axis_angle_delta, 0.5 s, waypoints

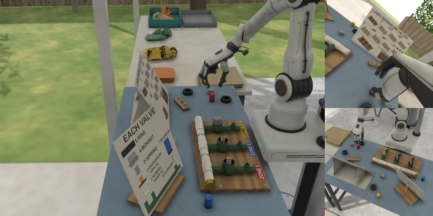R 332 -322 977, 0 1 -100, 100 1 0, 44, tips 22 34 177, 34 99 178, 9 99 178, -14 57 94, -30 56 84. Base. Camera 561 1189 1723, 2 -86 -51, -100 -2 -1

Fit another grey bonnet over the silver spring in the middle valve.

position: -0.4 -10.6 -2.4; rotation: -0.02 0.01 -1.00 33.2; gripper: 4.4; thumb: 0.0 0.0 0.0; ring: 0.0 0.0 0.0; little: -0.1 0.0 0.0
base: 0.0 0.0 0.0
